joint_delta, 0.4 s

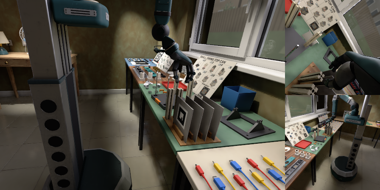R joints 18 56 126 -41 -24, 488 -141 913, 1 -26 -97, 100 1 0, 33, tips 15 23 124, 24 71 125, 6 71 125. Torso joints 829. Base. Camera 167 -769 1095, 19 91 -36, 98 -19 5

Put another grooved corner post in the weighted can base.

R501513492496499501t500500500i500500500m500501500 B500500500
